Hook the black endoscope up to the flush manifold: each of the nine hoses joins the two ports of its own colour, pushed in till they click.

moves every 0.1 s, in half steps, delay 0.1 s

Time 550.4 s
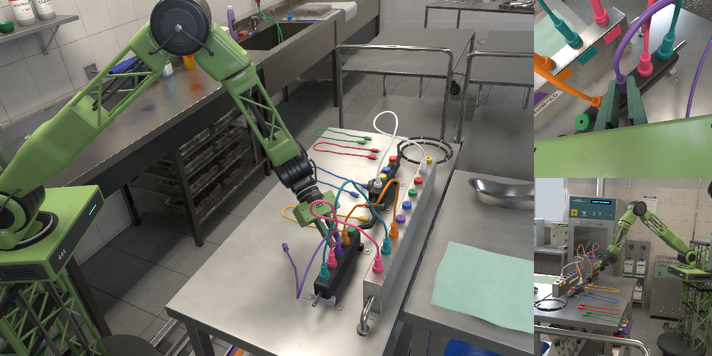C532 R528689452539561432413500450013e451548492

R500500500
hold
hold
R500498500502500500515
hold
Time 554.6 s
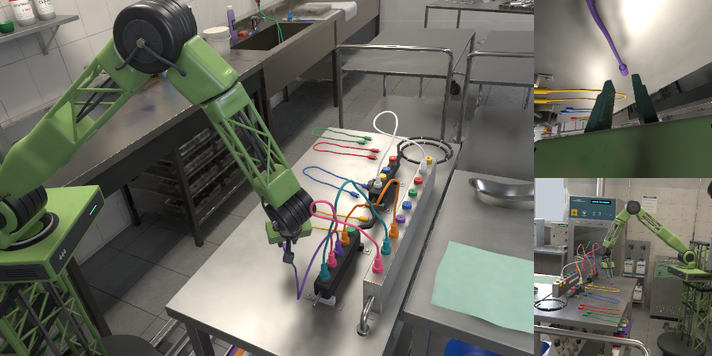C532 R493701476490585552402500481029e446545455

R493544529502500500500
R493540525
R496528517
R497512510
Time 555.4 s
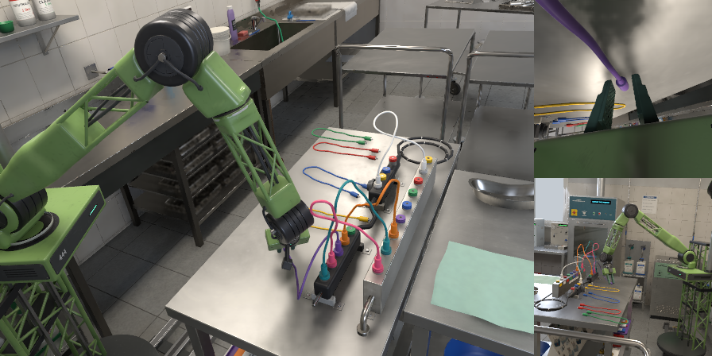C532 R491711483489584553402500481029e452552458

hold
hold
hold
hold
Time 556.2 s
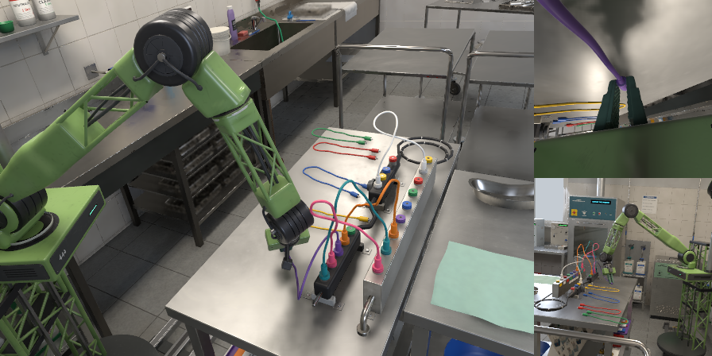C532 R491711483489584553402500481013e452552458

R512460497496498498500
R524444496488494497500
R542432496475488495500
R560426496465484492500
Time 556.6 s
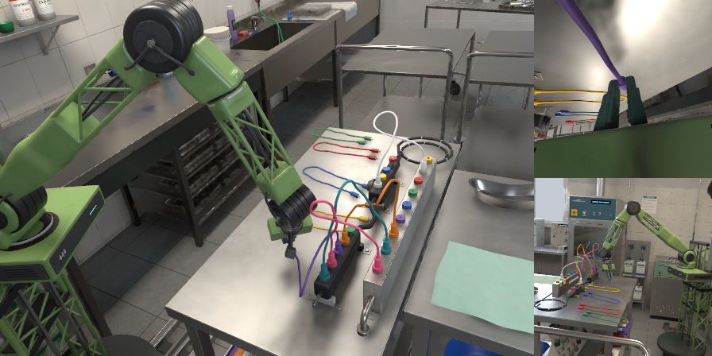C532 R495702482489587547402500478013e448546460

R574424498456484486500
R582426499452484483500
R586428499454486479500
R588428499455490475500
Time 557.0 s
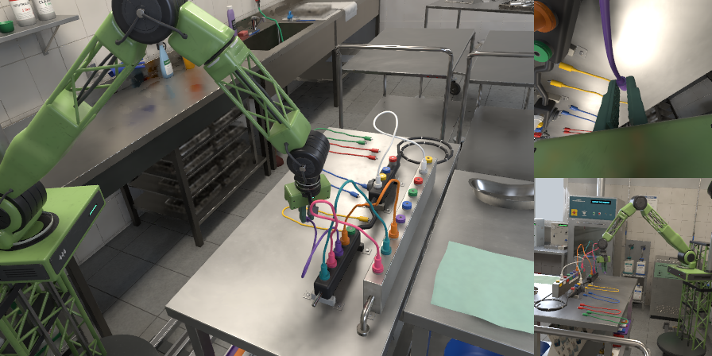C532 R511685481495598517406501466013e441535474

R592428498457492472500
R600434496457494474500
R605452487456498480500
R607472481454502487500
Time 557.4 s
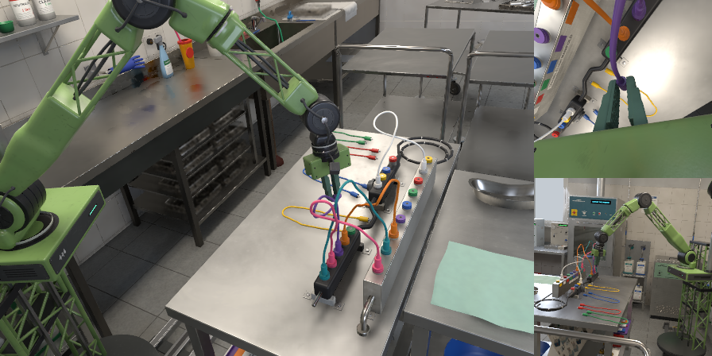C532 R531671480512598486408505460013e438531486

R608488477451506489500
R612498470447510489500
R611504468444514488500
R603512467446516484500
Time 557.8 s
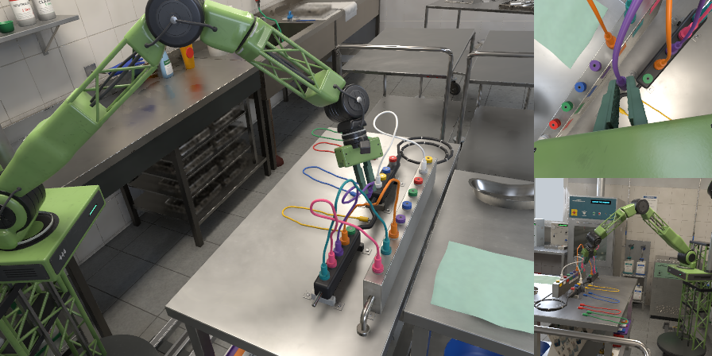C532 R554668475517586451406498465013e448544496

R585518471452514481500
R558524476466508483500
R534528480481504490500
R515524486491502495500
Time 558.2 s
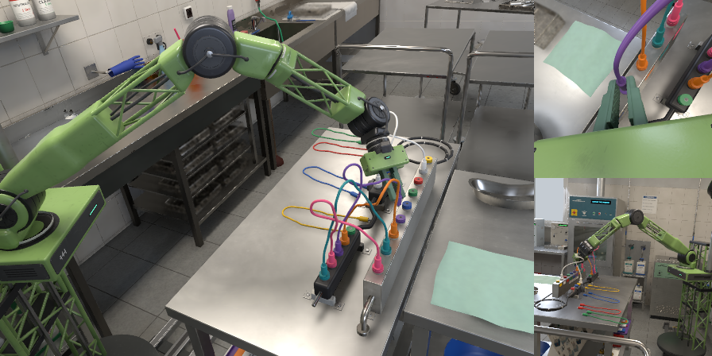C532 R570671469520566427404500474013e461565503

R503518494
R500506498
hold
hold
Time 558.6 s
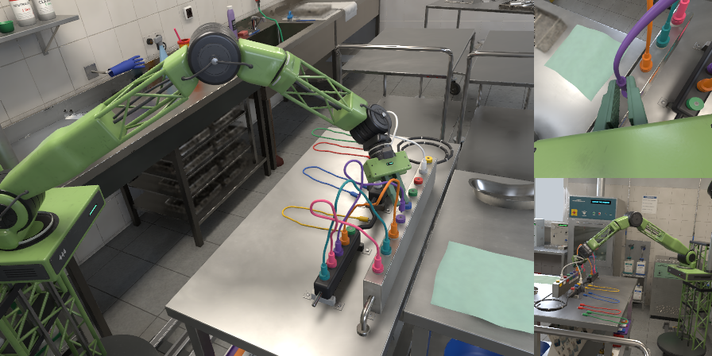C532 R571674468520564426403501474013e463570503

hold
hold
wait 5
R498512500498500502500
R498524502
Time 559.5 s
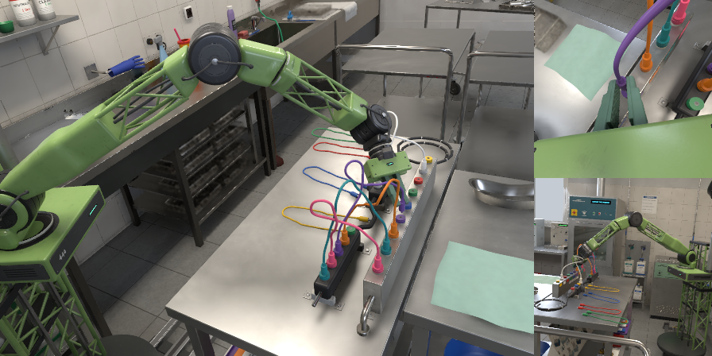C532 R571674468520564426403501474013e463570503

R500530502498498500500
R500526500
R500524500
R500534500
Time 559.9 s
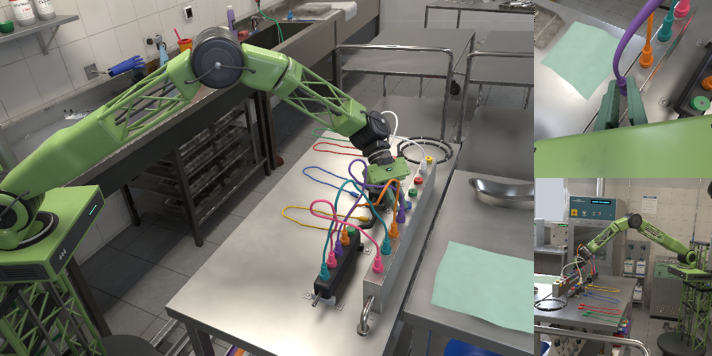C532 R571679468521563425404500473013e465573504

R500540498
R500548498
R500544498
hold
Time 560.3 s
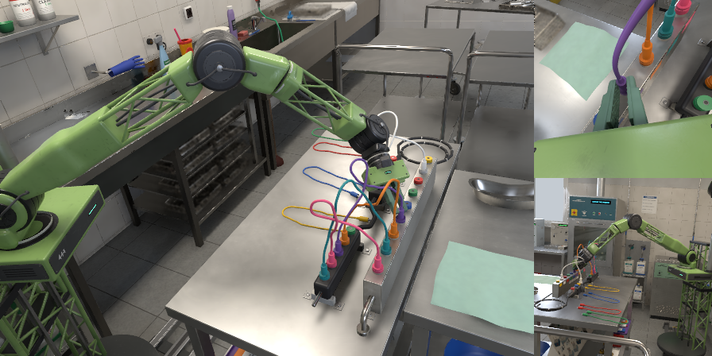C532 R571681468521561423404500473014e466575504

hold
R500520498
R500504500
R500500500
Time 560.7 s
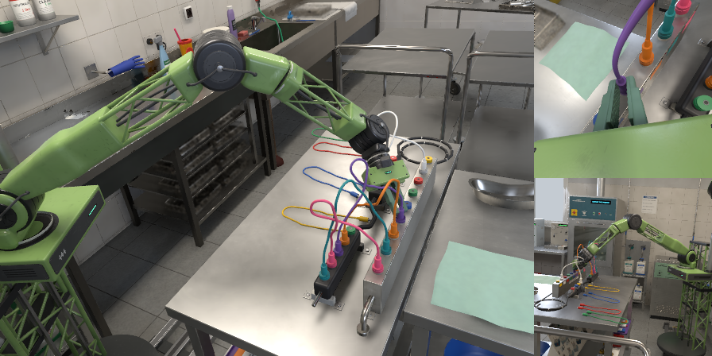C532 R571681468521561424404500474013e465575504

R500498500
hold
hold
R500498500500500500515
hold
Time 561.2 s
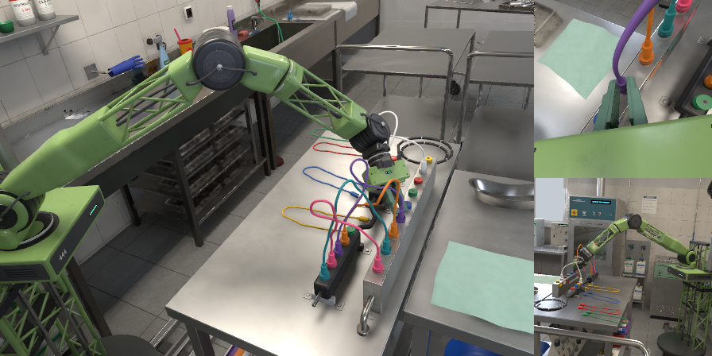C532 R571681468520563425404500474013e465574504

hold
hold
hold
hold
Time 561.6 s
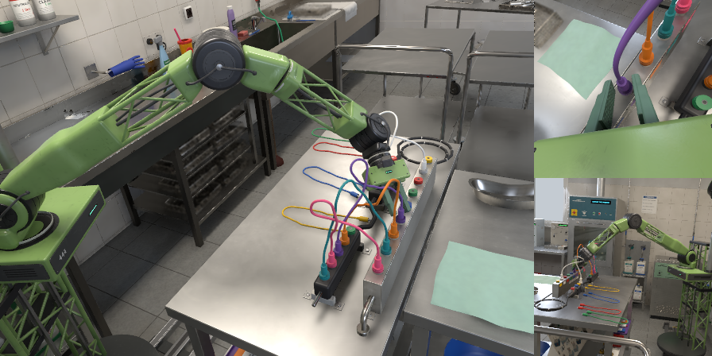C532 R571681468520563425404500474029e465573504

R500498504
R497492510
R490486521502500502500
R481480534507498505500
R467486546515492512500
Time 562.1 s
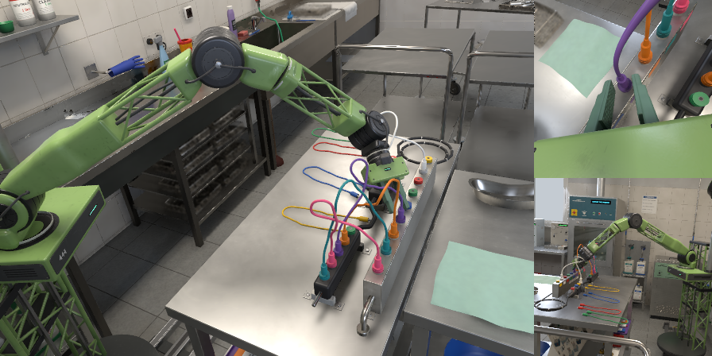C532 R570679470520564426404500473029e464572505

R445498552526486521500
R425512552539480526500
R409532554551474529500
R399542553555472526500
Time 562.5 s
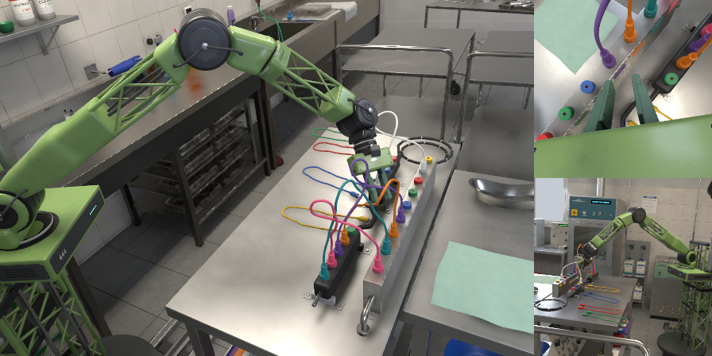C532 R559678481517578440407492463029e457559506

R397544551553474523500
R397542553546478519500
R395542551540480520500
R395542549536484520500
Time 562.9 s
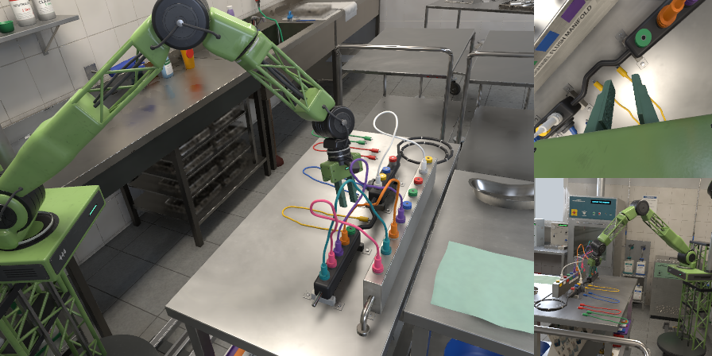C532 R538687493511596476418495443029e449545499

R395544549533486523500
R400540547528488521500
R412534541524490518500
R431526531520492514500
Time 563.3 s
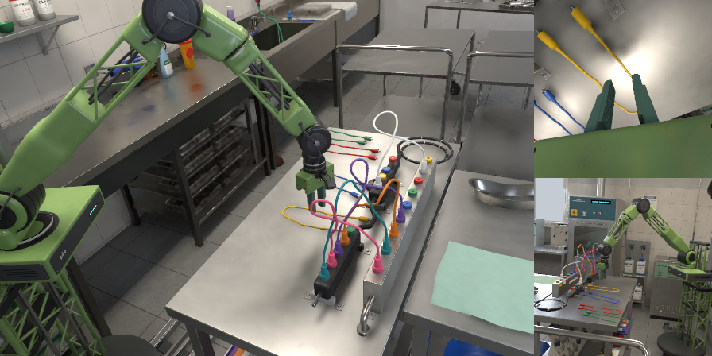C532 R515696503498600499425498434029e446542497

R456518521513496509500
R477510512509498505500
R488504505
hold
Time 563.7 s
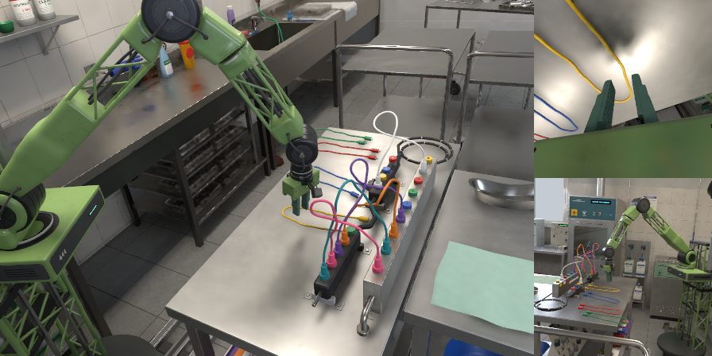C532 R505700508492599509428500431029e446541497

hold
hold
R498514502
R496528504
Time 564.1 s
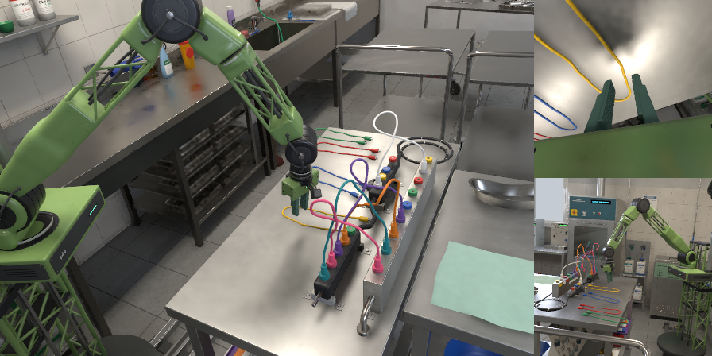C532 R504701508491599510428500431029e446542496

R495544507500500502500
R492550505
R494544505
R498530504
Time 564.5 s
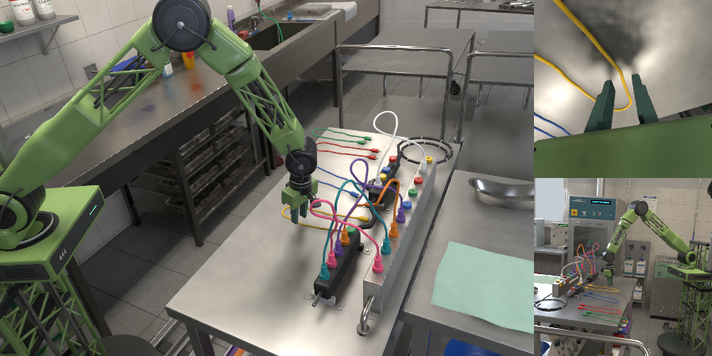C532 R503710510490599510428500431029e450547498

R498516502
R500508500
R500504500
hold
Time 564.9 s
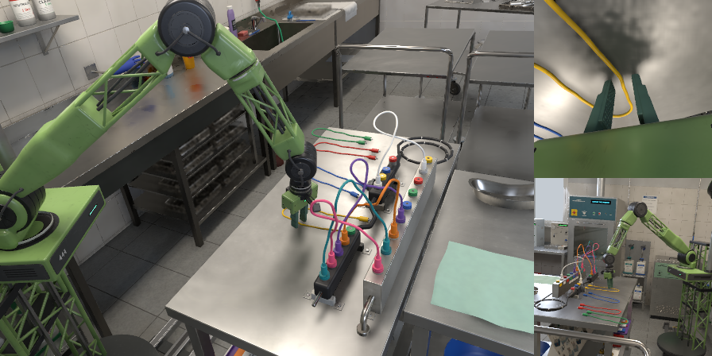C532 R503713510490599510428500431029e452550498

R500504500
R500504500500498500479
hold
hold
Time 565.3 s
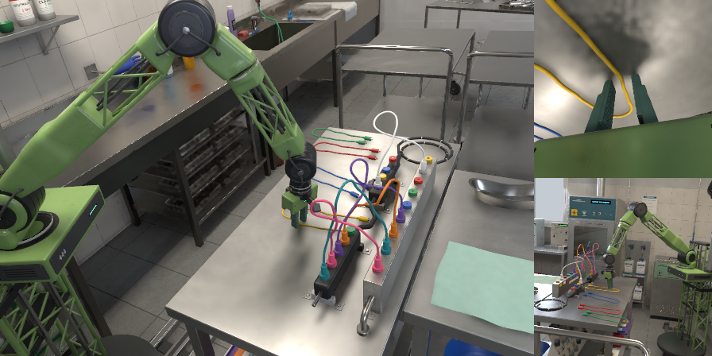C532 R503714510490599510428500430024e452550498

hold
hold
R500500500500500500497
hold
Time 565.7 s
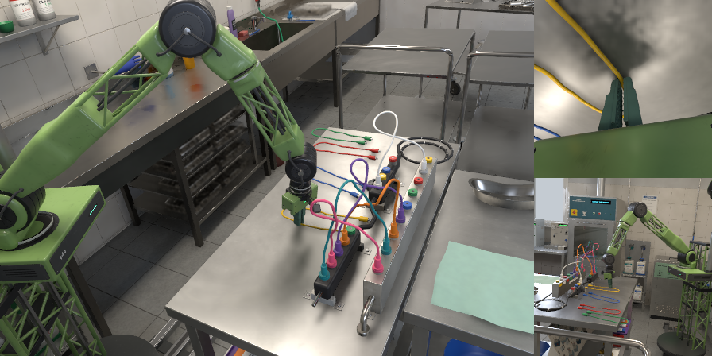C532 R503714510490599510428500430005e453551498

hold
R500500500500500500509
hold
hold
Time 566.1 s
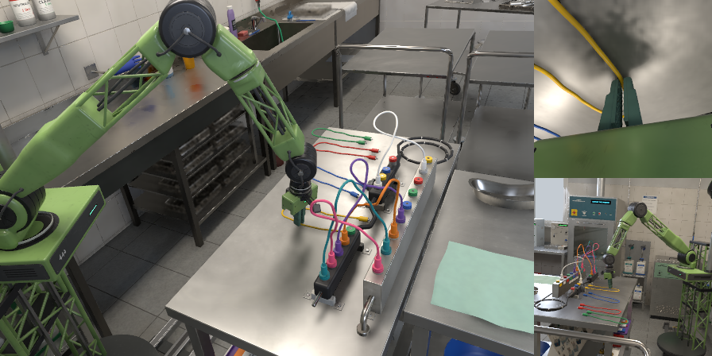C532 R503714510490599510428500430006e453551498

hold
hold
R496496502
R490494505
R477490512500502498500
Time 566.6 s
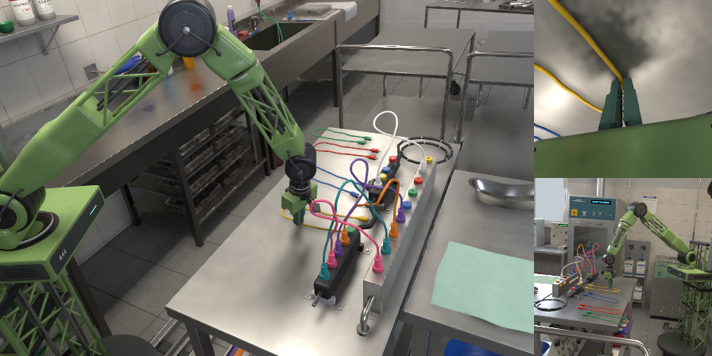C532 R502713510490599510428500430005e452550498

R464488518
R450488525
R445494530
R449500529
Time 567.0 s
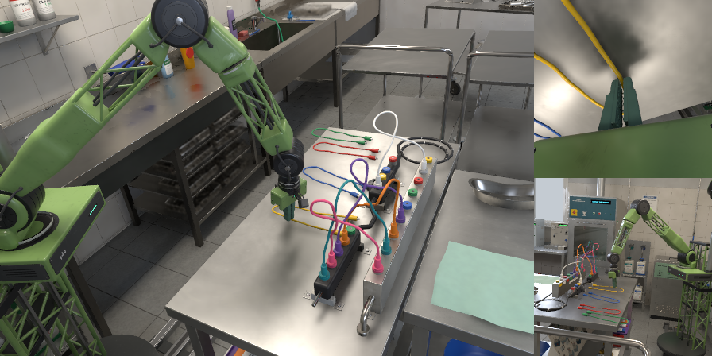C532 R494711515491599510428500431005e449546501

R458506522
R473510513
R485508508
R492504505
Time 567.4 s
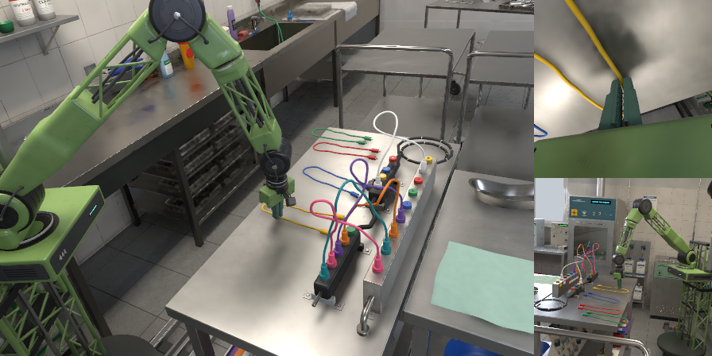C532 R486713519491599510428500431005e447544506

R498502502
hold
hold
R500500500500500500523
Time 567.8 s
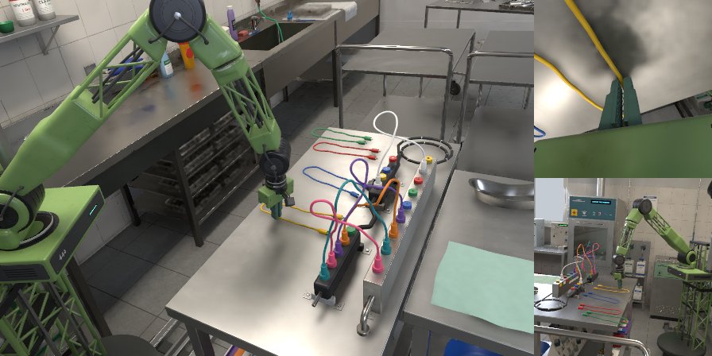C532 R486713520491599510428500431005e447544506

hold
hold
hold
R500498500
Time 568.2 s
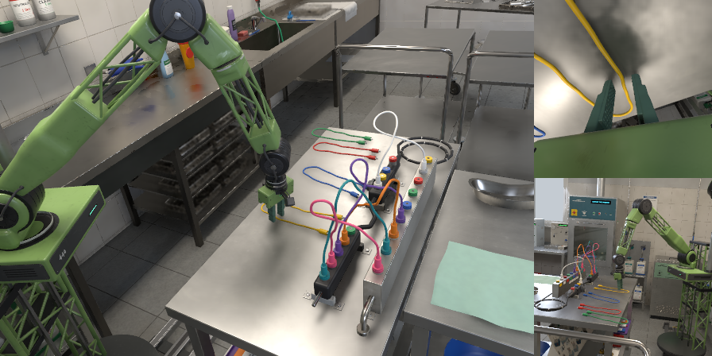C532 R486713520491599510428500431028e447544506

R500492498
R502484496500502500500
R505476491500512498500
R507470485498522496500
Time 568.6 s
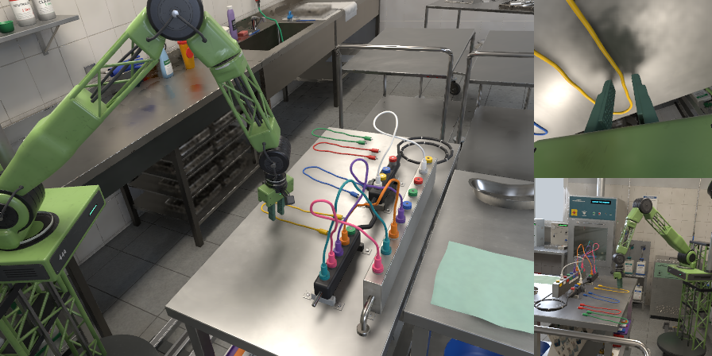C532 R486711519491599510427500432028e446542506

R508468477497538492500
R511468469499550490500
R512474463501560488500
R514476460501564486500
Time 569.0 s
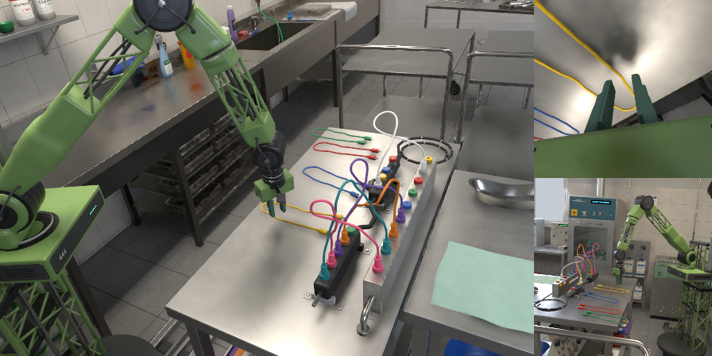C532 R488704513500599510409505458028e441536502

R512480461501566486500
R512478461503566488500
R512478459505566489500
R510480459505564491500
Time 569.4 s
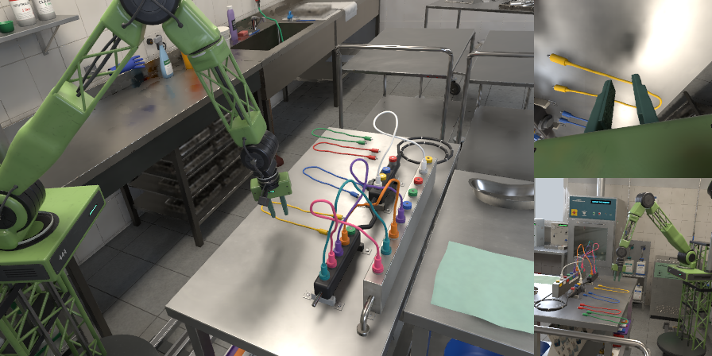C532 R491699505515599508401514507028e437531496

R510482463505560487500
R510482465502556484500
R510482463502554482500
R512480459506560481500
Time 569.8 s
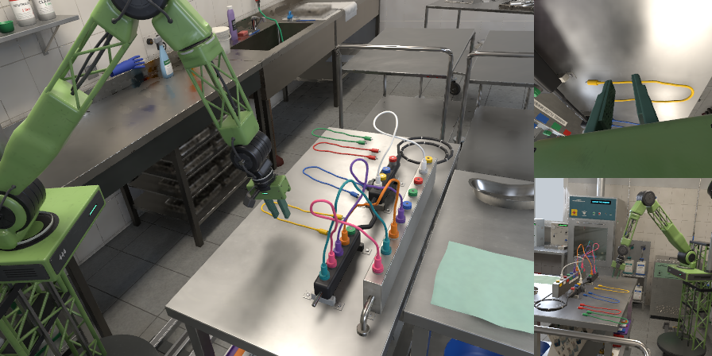C532 R493695496527596502416523549028e434527493

R510480457510562483500
R508480461510556483500
R507484467507544485500
R503490476503530492500
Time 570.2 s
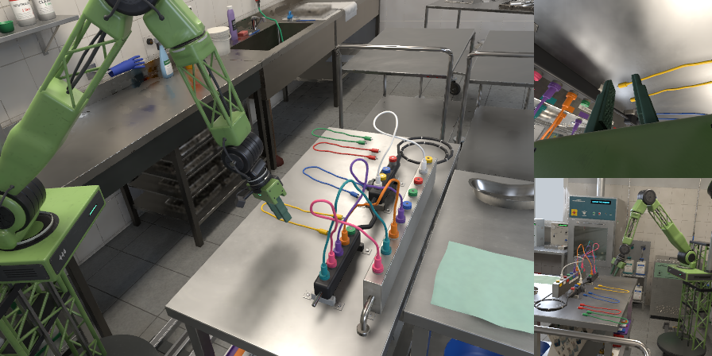C532 R495690488539592494448528581028e431524490

R502496484502518496500
hold
hold
B500501500
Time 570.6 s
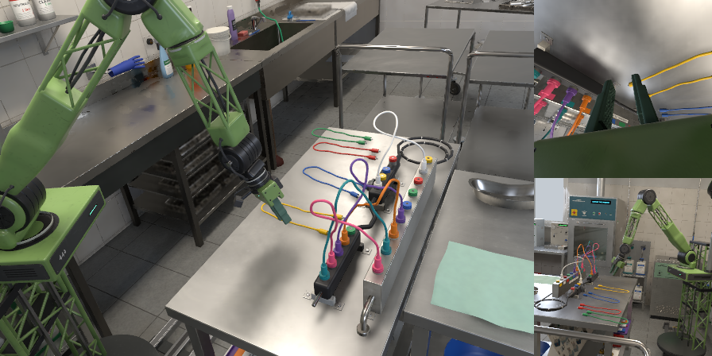C532 R495689485540591490458528586028e430523489

B502505507
B506512523
B511521541
B516529554
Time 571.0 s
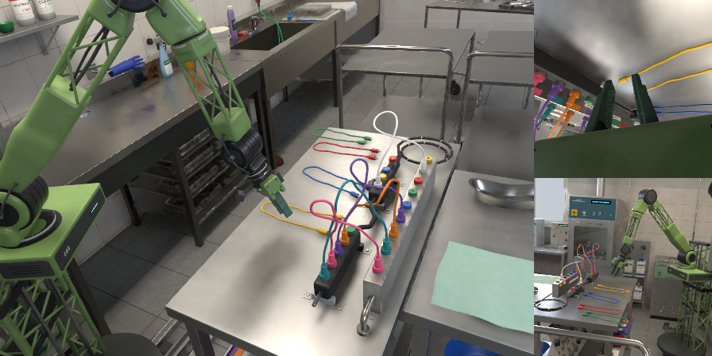C532 R497689497541591492454528584028e431523495

B519533562
B521533563
B520528558
B517522547
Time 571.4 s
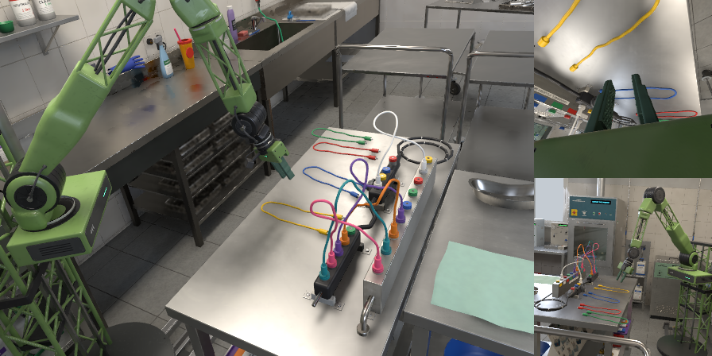C532 R500690542542591499441528576028e436523533

B512514531
B505505513
hold
hold
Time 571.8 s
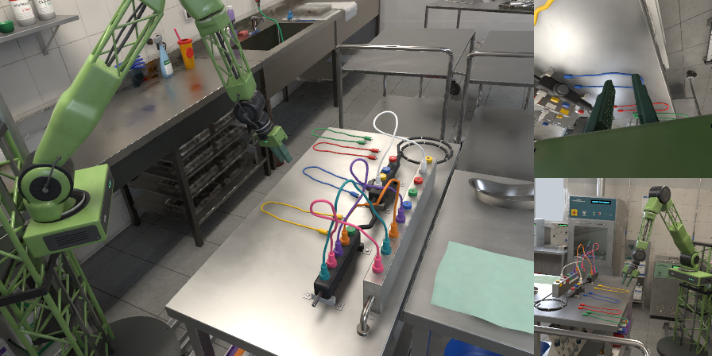C532 R499690569541591503434528569028e436523554

hold
hold
hold
R503502486502508500500
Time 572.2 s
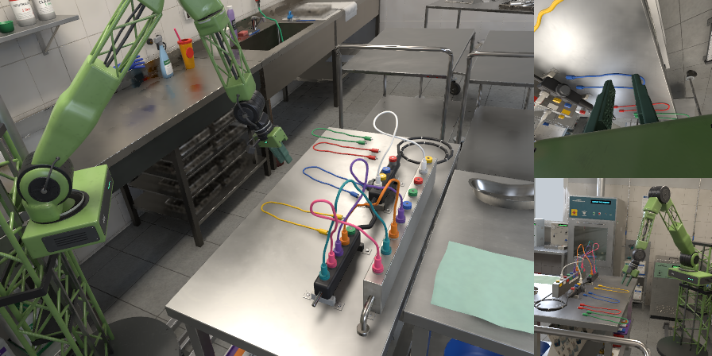C532 R499690568541591503434528570028e436523552

R509506469504518498500
R516510440508534495500
R521514415509548493500
R527518391513560489500
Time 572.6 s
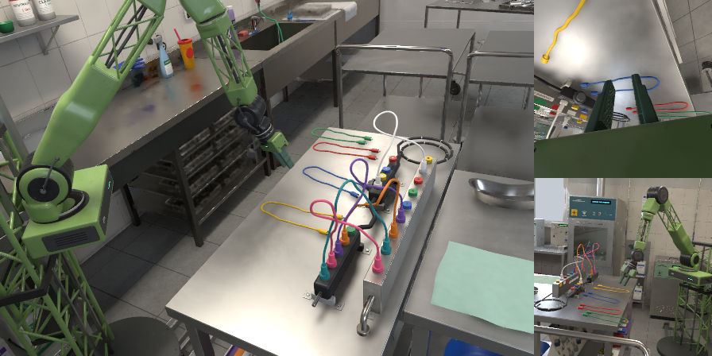C532 R502691558544590498449526582028e438524549

R530520380514568484500
R529520376514570482500
R529520374514570482500
R531518372514568478500
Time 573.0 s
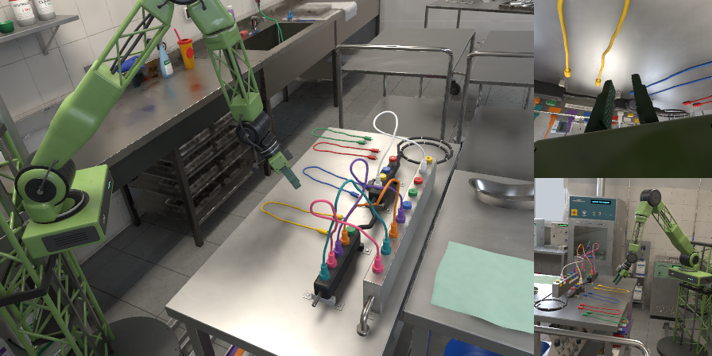C532 R508695533549586485497519598028e446529538

R531518374514566476500
R526518387512560477500
R524514401510552479500
R517510430506536483500
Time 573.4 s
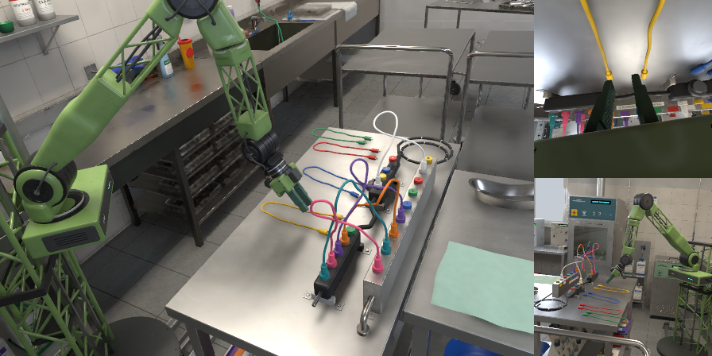C532 R514699507552580469545506589028e454535525

R510506457503522490500
R504502481501510494500
R501500494500504498500
hold
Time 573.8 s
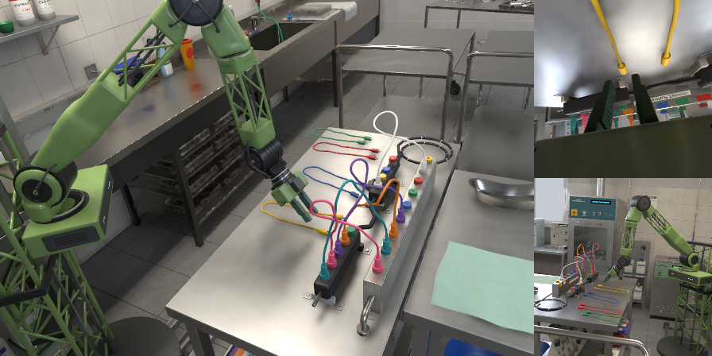C532 R516700499553577464557500582028e457539520

R500500502
R502502500
R508512495
R515524488498502498500
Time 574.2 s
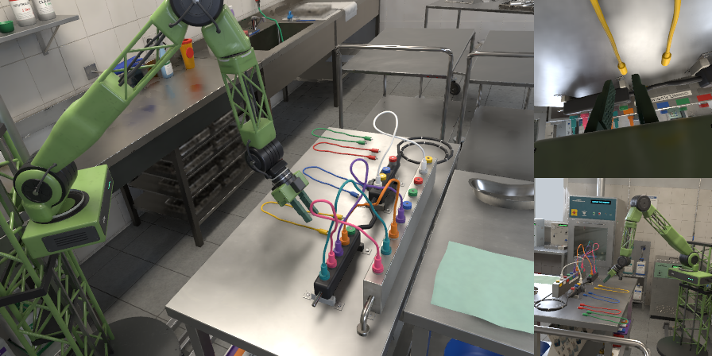C532 R516700498552577463558500582028e457539520

R524538483
R528542481498502498500
R524534483
R517524488
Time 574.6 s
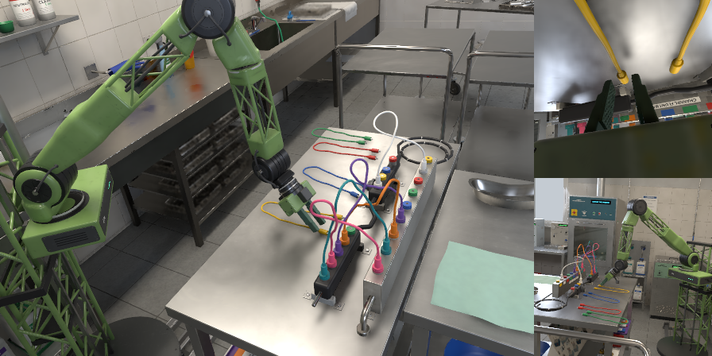C532 R521708495552576461559500581028e463547518

R507512493
hold
hold
R500498500500500500472
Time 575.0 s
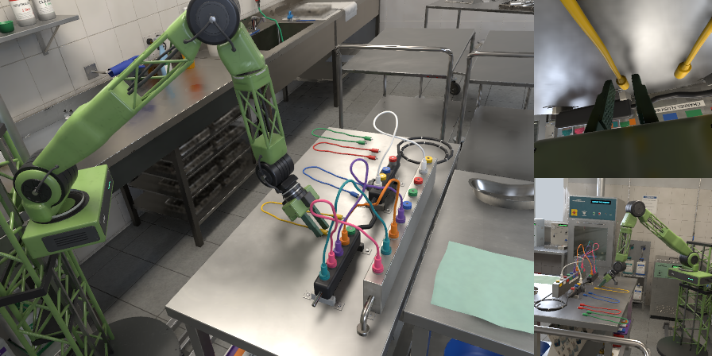C532 R523711493553576461559500581028e465550517

R500500500
hold
hold
hold
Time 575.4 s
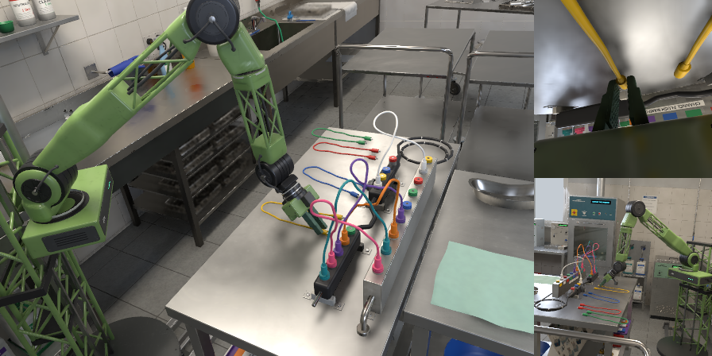C532 R523711493553576461559500581015e465550517

hold
hold
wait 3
R500500498
hold
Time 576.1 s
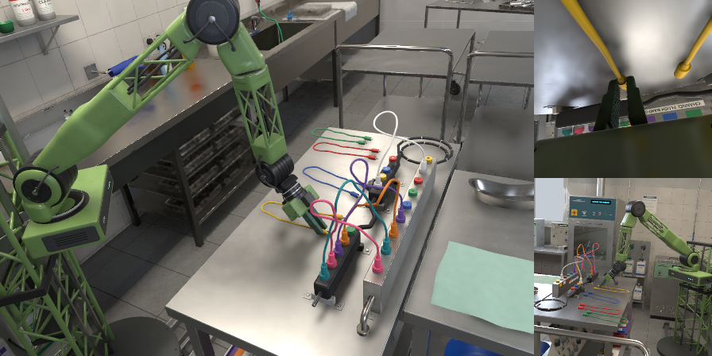C532 R523711493553576461559500581013e465550517

hold
hold
R498492500
R498482502
R495468513502496502500
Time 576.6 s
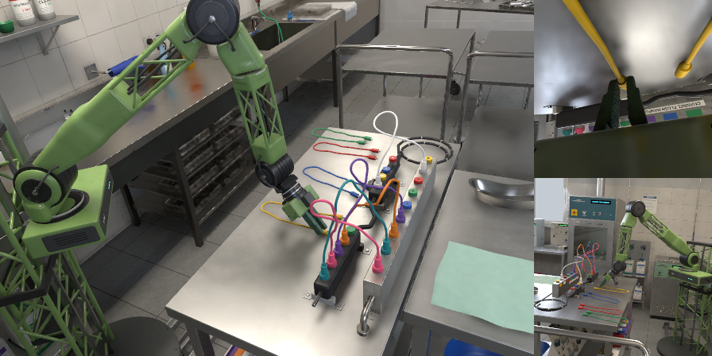C532 R523710493553576461559501581013e465549517

R493458525502490504500
R489450549503482506500
R488450574505472510500
R486454594505464514500
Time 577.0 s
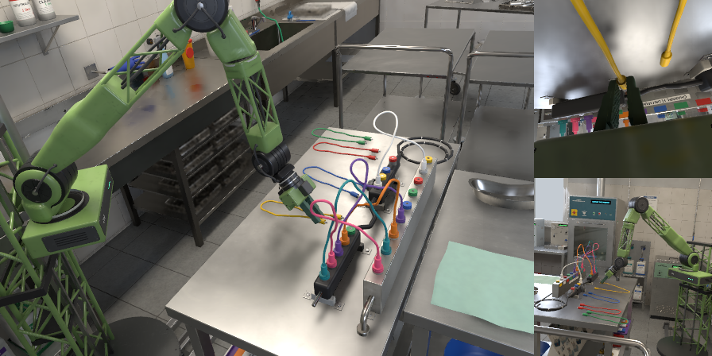C532 R521702499554577466553501585013e459541519

R483458606503458514500
R482460615501454512500
R482460615501454512500
R484460612499454512500
